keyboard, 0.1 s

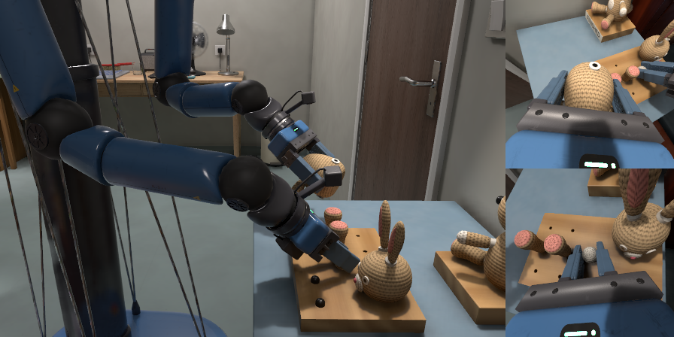R 148 364 578, 70 67 23, 31 0 -95, 26. L 147 293 758, 69 62 -38, -52 6 -85, 79. Base. Camera 1188, 0 34 94, 100 0 0

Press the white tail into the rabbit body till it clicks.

R> r13 w2 x26 L> x10
